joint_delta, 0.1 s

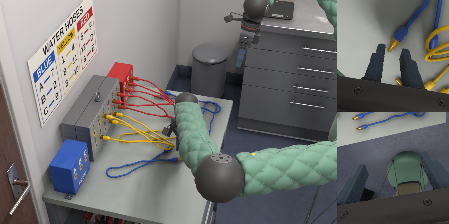R joints 131 59 -110 136 109 -74 78, 533 -186 301, 15 17 -97, -6 -98 -18, 81. L joints 103 36 -113 114 -90 73 -62, 696 85 54, 5 4 -100, 66 -75 0, 24. Torso joints 629. Base. Camera 501 1300 1238, 15 -76 -63, -98 -20 1

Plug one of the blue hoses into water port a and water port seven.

L505488494491495524678500 B500500500
